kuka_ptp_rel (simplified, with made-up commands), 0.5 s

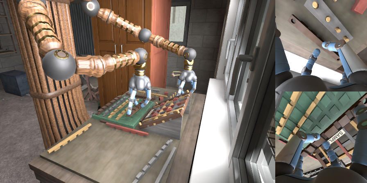R joints 40 57 -101 107 55 -91 78, 566 -74 98, -1 -1 -100, 99 -15 -1, 17, tips 0 -18 178, 123 0 173, 0 19 178, -120 0 175. L joints 34 63 -89 61 66 -78 12, 808 264 64, 0 0 -100, -95 30 0, 16, tips 0 18 179, 146 0 158, 0 -18 178, -146 0 158. Torso joints 457. Base. Camera 845 -893 531, -31 87 -38, 94 33 -1

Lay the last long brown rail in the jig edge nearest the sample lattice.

R: PTP_REL {A1 -0.80, A2 -0.57, A3 -1.32, A4 -2.13, A5 -0.81, A6 1.97, A7 -2.83}
R: GRIP(1.7)
L: GRIP(15.9)
